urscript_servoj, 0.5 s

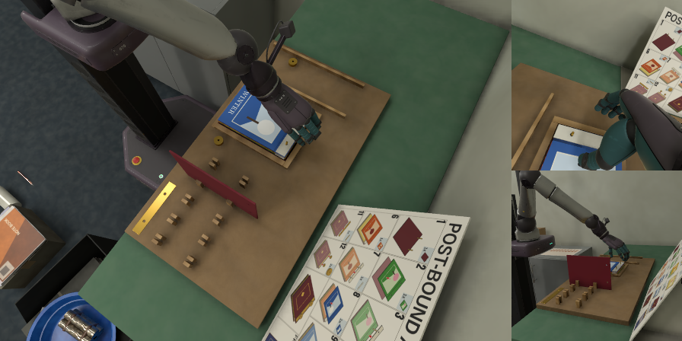R joints 36 49 48 102 85 -20 -90, 622 45 99, 3 27 -96, 99 -17 -1, 76, tips 15 1 124, 21 92 126, 4 94 125, -12 93 121, -28 93 108. Torso joints 718. Base. Camera 741 -293 702, -21 27 -94, 84 53 -4
servoj([0.6285, 0.8633, 0.8332, 1.7865, 1.4870, -0.3467, -1.5673])
rq_move(53)
set_thumb([0.015, 0.001, 0.124])
set_index([0.021, 0.092, 0.126])
set_middle([0.004, 0.094, 0.125])
set_ring([-0.012, 0.093, 0.121])
set_little([-0.028, 0.093, 0.108])
set_torso([0.718])
set_base([0.000, 0.000, 0.0000])

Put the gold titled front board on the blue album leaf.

servoj([0.5776, 0.6858, 0.8334, 1.9620, 1.1999, -0.7920, -0.5410])
rq_move(164)
set_thumb([0.015, 0.023, 0.124])
set_index([0.021, 0.070, 0.126])
set_middle([0.004, 0.069, 0.125])
set_ring([-0.012, 0.069, 0.122])
set_little([-0.028, 0.072, 0.109])
set_base([0.000, 0.000, 0.0001])
